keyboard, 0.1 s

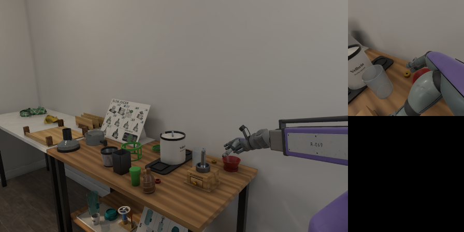R 253 460 1113, -76 62 20, 28 3 96, 93, tips 15 -10 122, 24 103 119, 6 105 123, -9 31 78, -18 32 70. Base. Camera 596, 0 25 97, 100 1 0

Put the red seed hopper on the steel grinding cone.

> d6 f2 w3 e4 l1
